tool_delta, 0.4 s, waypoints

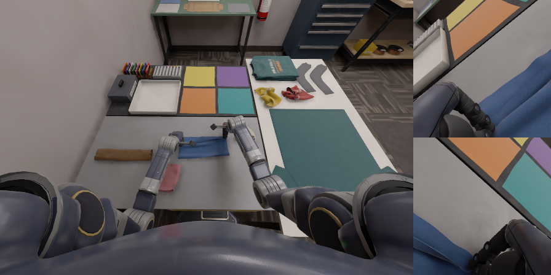R 115 750 438, 1 98 -21, -5 21 98, 0, tips 15 41 126, 25 47 125, 7 53 127, -10 42 57, -22 42 52. L -151 751 388, 0 100 0, 1 0 -100, 0, tips 15 -41 124, 23 -47 125, 7 -50 125, -11 -42 57, -22 -41 52. Base. Head 0 60. Camera 1530, 0 87 50, 100 0 0

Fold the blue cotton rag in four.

R500507499500500500520t501488498i499518500m500511499r500499505l501498507 L500494502500500500538t500521500i500473500m499476500r501503509l500501505 E501500
